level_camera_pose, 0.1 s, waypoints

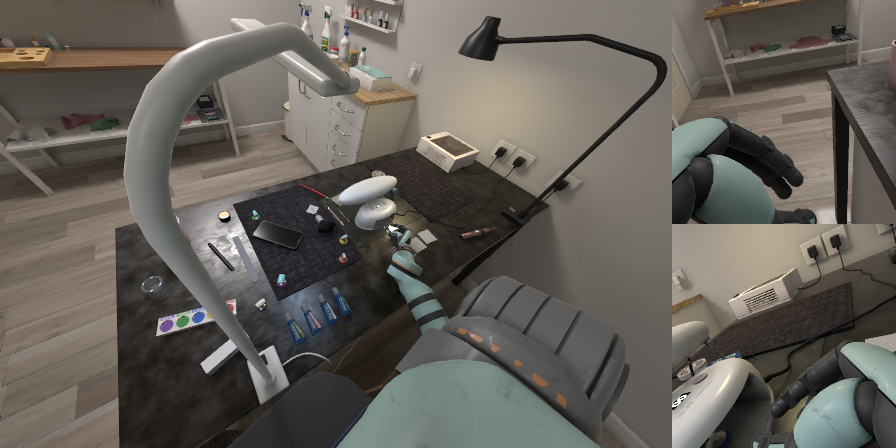R 244 548 500, -44 34 83, 89 0 47, 7, tips 12 25 105, 13 53 105, 6 37 62. L -458 462 -24, 37 82 44, 76 0 -64, 17, tips 13 -24 104, 20 -54 105, 6 -54 106. Base. Head -40 41. Camera 578, 8 74 67, 99 -11 0
R561637375456534583589500547007t500500500i500500500m500500500 L385615244537582544576500436017t500500500i500500500m500500500 B500500500 E500500

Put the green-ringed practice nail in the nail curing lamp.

R556635372456535583588500547010t500498500i500502500 L386615244536582544577500436017m500499499 E501500
